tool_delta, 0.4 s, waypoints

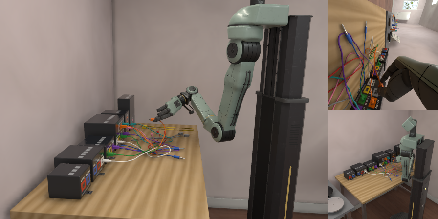R -37 371 1523, -84 53 11, -15 -4 -99, 4, tips 19 40 148, 22 73 150, 8 54 75, -14 52 68. Base. Camera 525, 0 20 98, 100 -1 0

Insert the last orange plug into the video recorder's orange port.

R491440523503501500496t503520493i503478492m500500500r500500501 B500500500
